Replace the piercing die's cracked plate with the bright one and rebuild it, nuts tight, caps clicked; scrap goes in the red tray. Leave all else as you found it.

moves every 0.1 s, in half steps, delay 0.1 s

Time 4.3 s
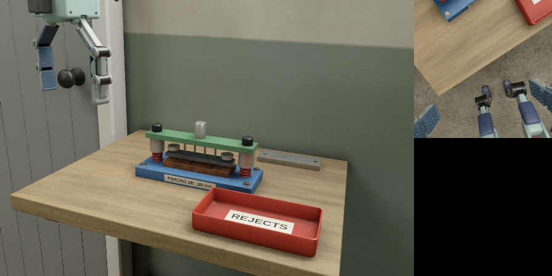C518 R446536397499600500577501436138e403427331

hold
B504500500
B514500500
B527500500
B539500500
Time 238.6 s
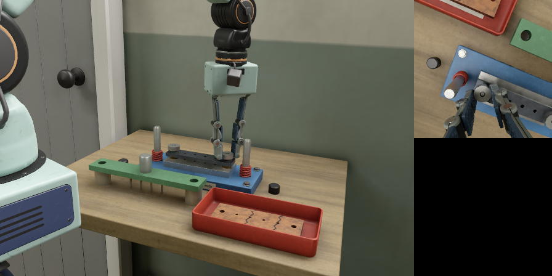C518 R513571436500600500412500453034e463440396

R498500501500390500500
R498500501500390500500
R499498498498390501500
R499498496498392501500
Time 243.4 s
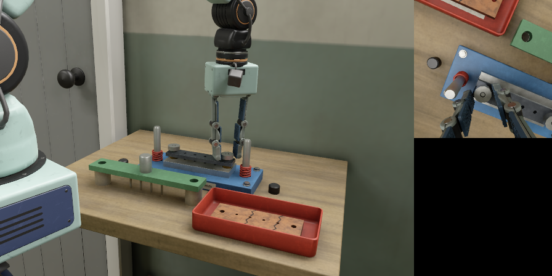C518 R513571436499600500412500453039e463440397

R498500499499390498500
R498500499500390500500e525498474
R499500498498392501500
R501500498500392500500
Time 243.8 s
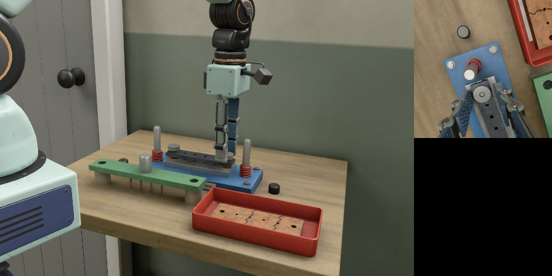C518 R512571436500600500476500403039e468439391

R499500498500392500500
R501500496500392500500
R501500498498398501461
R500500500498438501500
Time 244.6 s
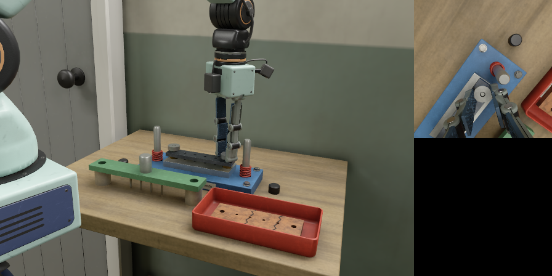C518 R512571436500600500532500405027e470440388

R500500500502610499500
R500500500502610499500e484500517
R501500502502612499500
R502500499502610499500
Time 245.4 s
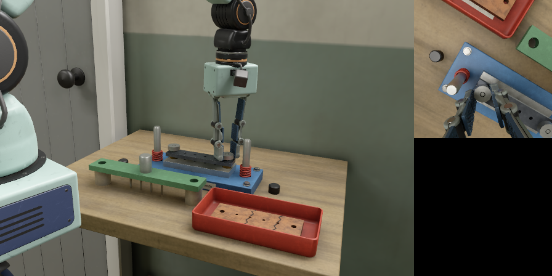C518 R513571436500600500403500476027e462440398

R502500499500514500512
R499500498500458500500
R498500499499412498500
R498500499499392498500
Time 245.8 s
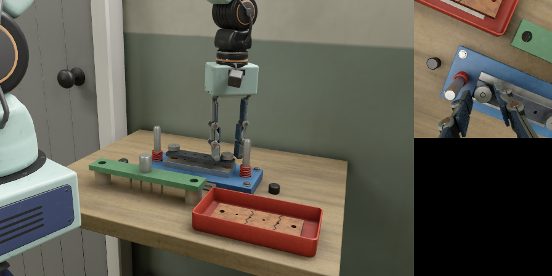C518 R513571436500600500412500453039e463440397

R498500499500390500500
R499500498500392500500
R499498498500400500461e522500475
R500498500500438500500
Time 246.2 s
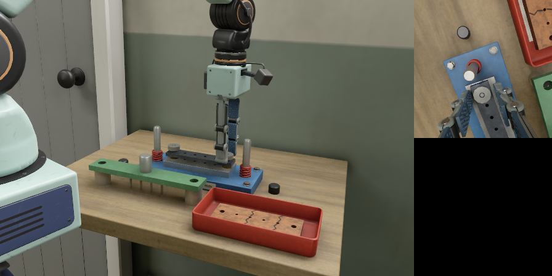C518 R512571436500600500474500403038e467439391

R500500500500478500500
hold
hold
hold
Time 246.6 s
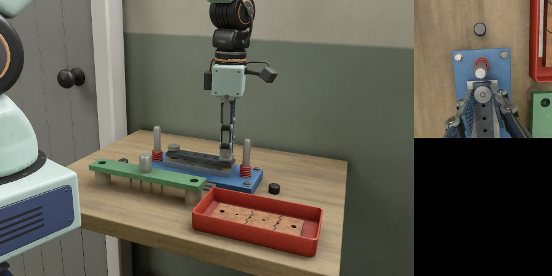C518 R513571436500600501484501401026e468439391

hold
R500502500500546500500
R500502500500586500500
R500500500500562500500
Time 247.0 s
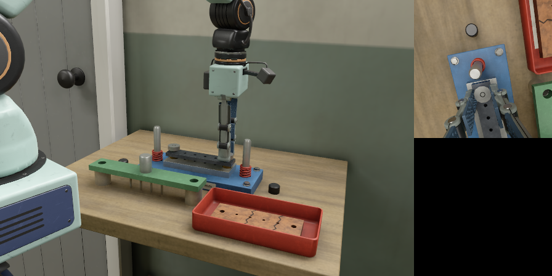C518 R513571436500600501453501412025e466440393

R500500500500522500500
hold
hold
R500500500500546500500
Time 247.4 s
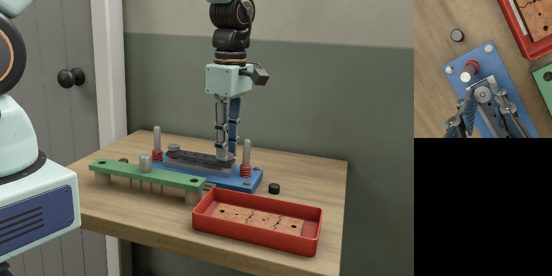C518 R513571436500600500445501417025e466440393

R500500500500584500500
R500500500500562500500
hold
R500500500500504500500
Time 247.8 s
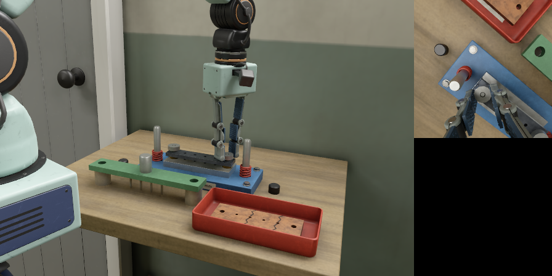C518 R513571436500600500416500446025e463440396

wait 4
R500502500
hold
hold
R501502502500546500500
R502502501500584500500
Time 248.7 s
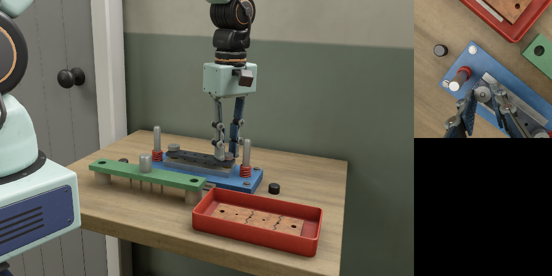C518 R513571436500600500413500450025e463440397

R501502502500562500500
R500502500500524500500
hold
hold
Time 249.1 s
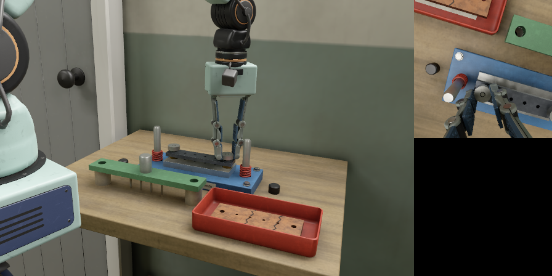C518 R513571436500600500402500483025e461441399

R500502500500506500514
hold
hold
hold
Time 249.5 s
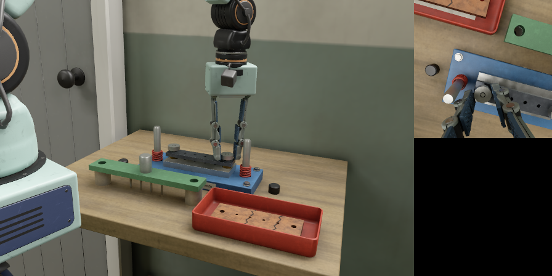C518 R513571436500600500401500485040e461441399

R500492500
R500480500
R495468497500494500521
R484460494500482500500
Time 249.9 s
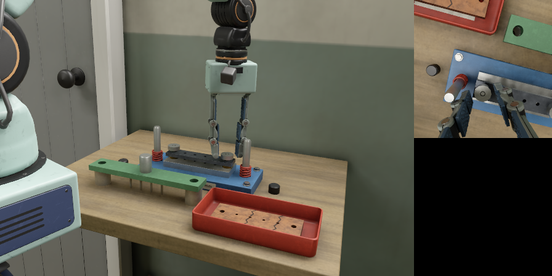C518 R513568436500600500401500485039e459439397

R467456489500472500500
R453456483500466500500
R442460480500464500500
R435466478500464500500
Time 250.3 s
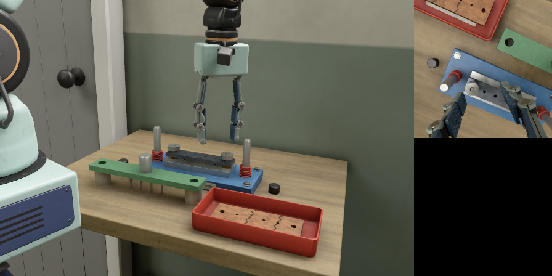C518 R505559433501600500407501463060e451432388

R432474477498464501500
R430482475499464502500
R430492475499464502500
R427504474498464501500
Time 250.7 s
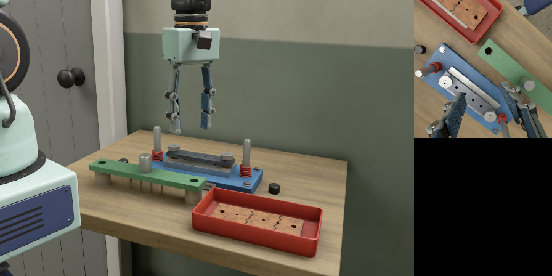C518 R489554428500600501421501439060e442427376

R432518477498466501500
R437534479499464502500
R451546483501464502500
R467552489501464502500
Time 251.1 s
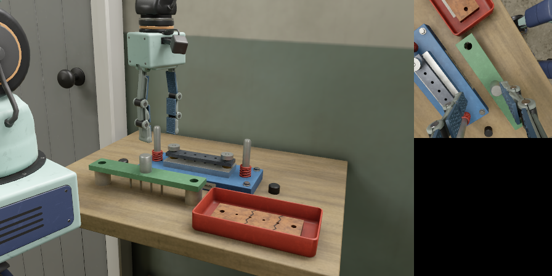C518 R475559423500600500441500419060e439426373

R481550493499466502500
R493538498500470500500
R498524501500480500500
R498510501500492500500
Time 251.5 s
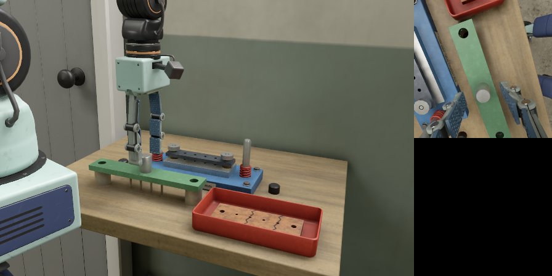C518 R471569422500600500462500407060e442428379

hold
hold
hold
R502516499
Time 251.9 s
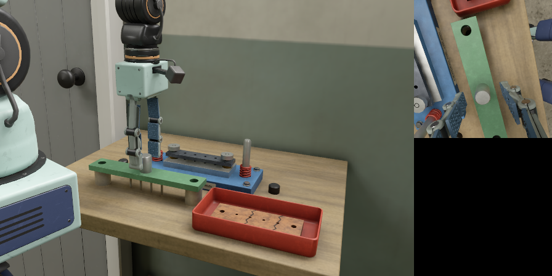C518 R471569422500600500464500407060e442428379

R500534500
R500536500
R500528500
R500522500
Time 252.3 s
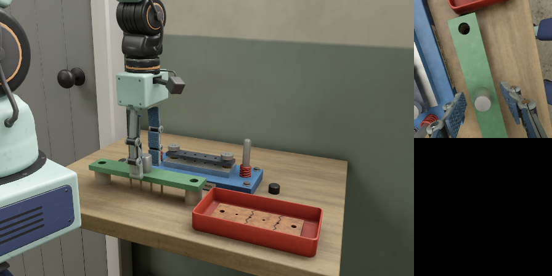C518 R471576422500600500463500407060e446430386

R500518500
R500512500
R500508500
hold
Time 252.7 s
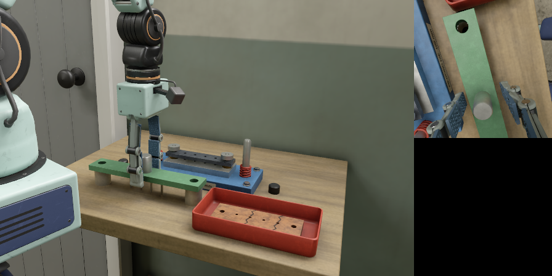C518 R471579422500600500463500407061e448431388

hold
R500500500500500500460
R500500500500500500460
R500500500500500500460
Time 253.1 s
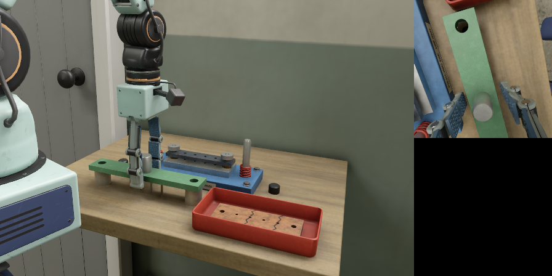C518 R471579422500600500463500407054e448431388

R500500500500500500460
R500500500500500500490
R500500500500500500490
R500500500500500500490
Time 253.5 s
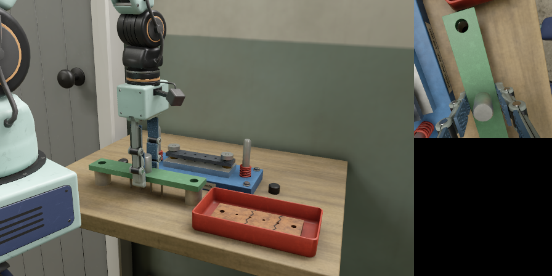C518 R471579422500600500463500407043e448431388

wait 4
R500484500
R500468500
R511444509
R524418516
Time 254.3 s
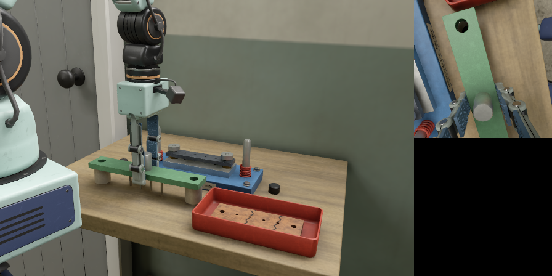C518 R471576422500600499463499407043e445430384

R542406529
R553408536
R562416546
R567426551
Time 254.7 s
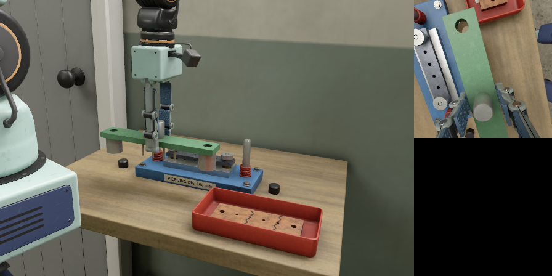C518 R481558428499600500464499407043e443427378

R567446549
R564466546
R550486535e534516529
R537498524
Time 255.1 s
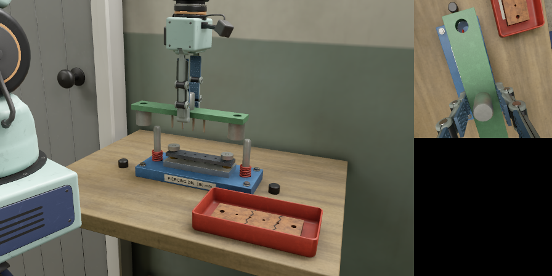C518 R495549439499600500464499407043e449430384

R516500512
hold
R498490499
hold
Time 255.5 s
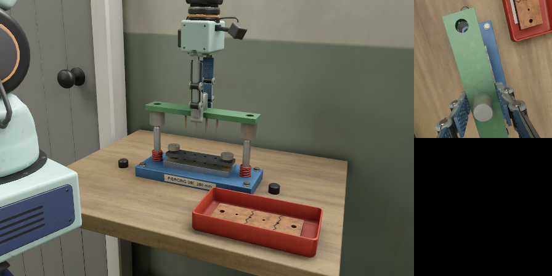C518 R498551441500600500464500407043e451431386

hold
hold
R498494499
R498500499
R498510501
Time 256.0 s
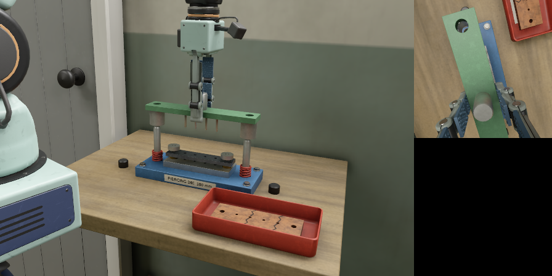C518 R498551441500600500464500407043e451431386

R500516500
R499510498
hold
hold
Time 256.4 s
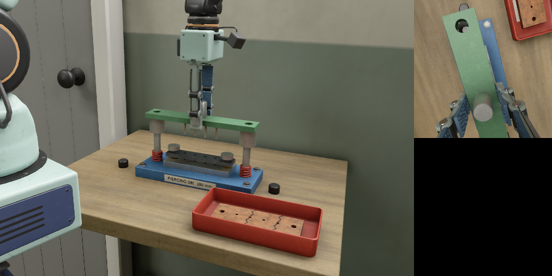C518 R498556441500600500464500407043e452432388

hold
hold
hold
R498512501
R498534501
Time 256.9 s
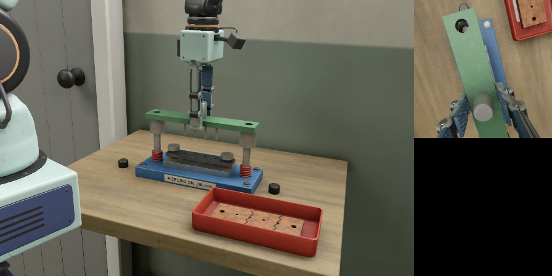C518 R498556441500600500464500407043e453433389

R499538498
R499528498
R499516498
R498510499
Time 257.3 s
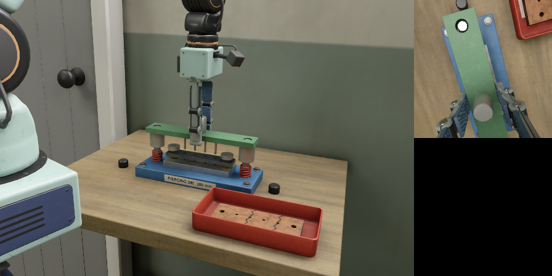C518 R498566441500600500464500407043e456435393

R498500501
hold
hold
R499502498500500500517
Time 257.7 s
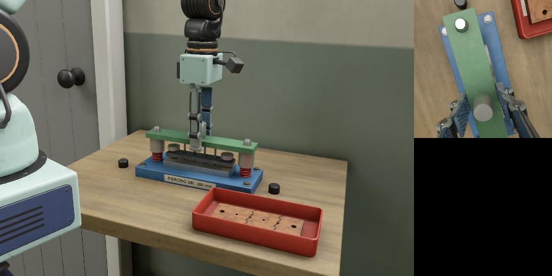C518 R498567441500600500463500407043e456436393

hold
hold
hold
hold
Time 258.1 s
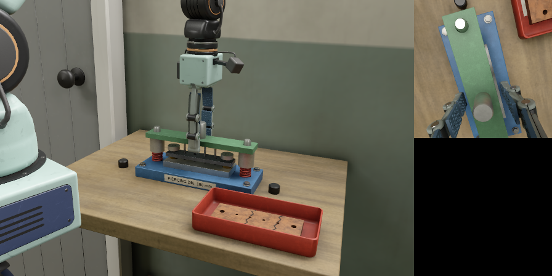C518 R498567441500600500464500407060e457436394

hold
R500496500
R500486500
R500476500
R500470500
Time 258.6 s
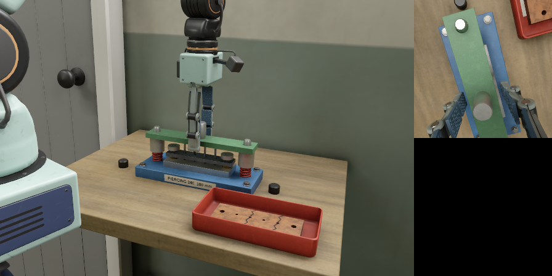C518 R498565441500600500464500407060e456435392

R490464507500500500480
R474460516
R452462527
R429470536
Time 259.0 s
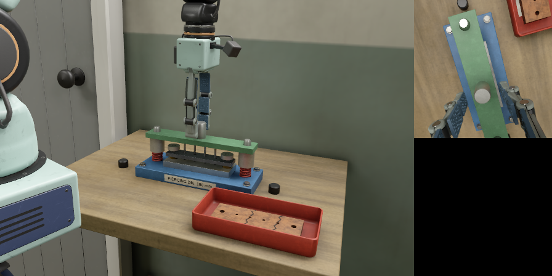C518 R494557444500600500463500407047e450432389

R415484538
R412498533
R411512529
R409524523
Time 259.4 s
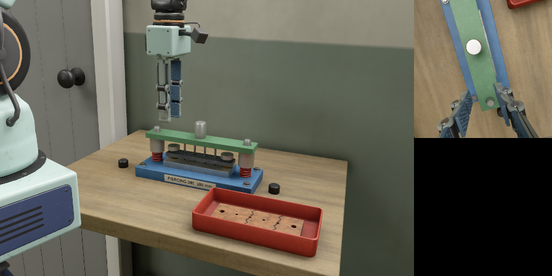C518 R476555451501600500464500407040e444431389

R413538516
R421552509
R435562505
R454566501
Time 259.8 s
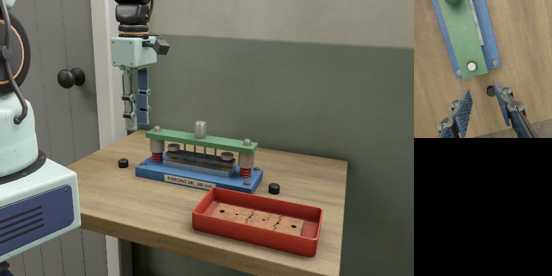C518 R457564455501600500463500407040e440433396

R475560499
R487546500
R496530499
hold
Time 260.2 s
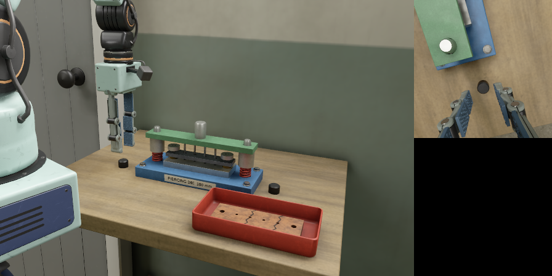C518 R452576455500600500463500407040e440437403

hold
hold
R500500500
R500504500
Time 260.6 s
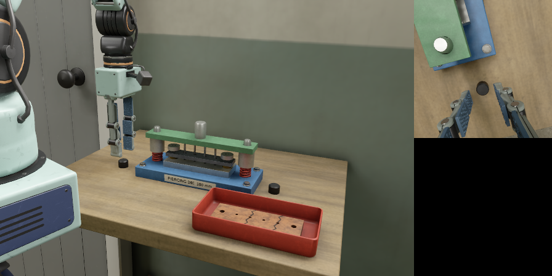C518 R452577454500600500463500407040e440437403

R500518500
R501532502
R499532502
R498524501
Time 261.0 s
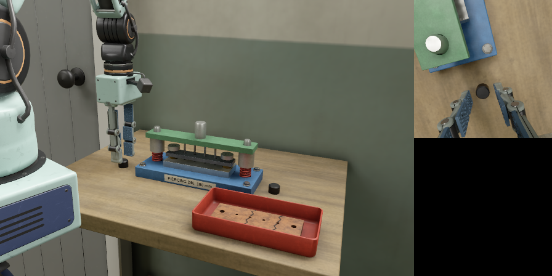C518 R452583455500600500463500407040e441440407

R499516498
R502510499
hold
R500500500
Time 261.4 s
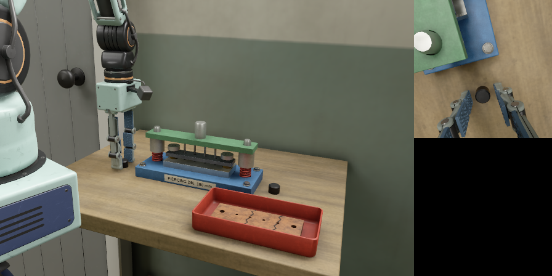C518 R452585455500600500463500407040e442441409

R498498501501500502460
hold
R500500500500500500500
hold
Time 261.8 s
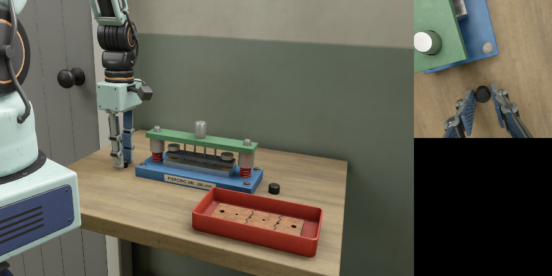C518 R452585455500600500464500407024e442441408

hold
hold
hold
hold
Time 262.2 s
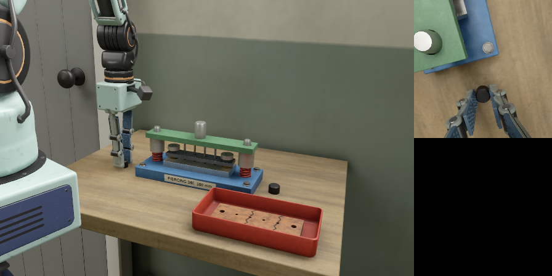C518 R452585455500600500464500407023e442441408

R500486500
R502470499
R506454498
R514442498
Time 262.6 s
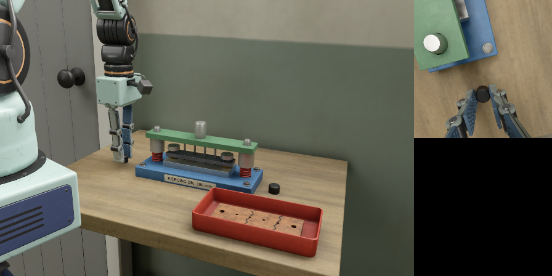C518 R452579454500600500464500407023e441438404

R524430497
R532422495
R541422492
R550430491
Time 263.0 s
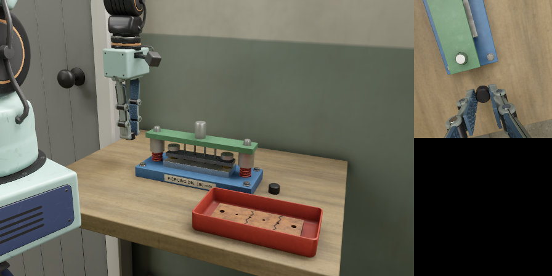C518 R459562453500600501464500407023e441432392

R556448492
R558468491
R546494492
R532510495
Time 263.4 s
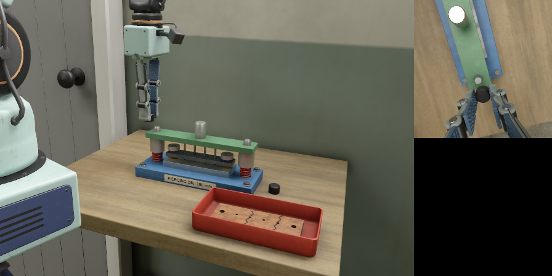C518 R471555451499600500464500407023e443430388

R516510497
hold
hold
hold
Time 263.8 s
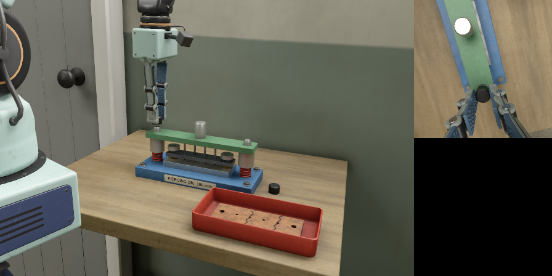C518 R473556451500600500464500407023e444431389

R500506500
R500512500
R498518501
R498522501
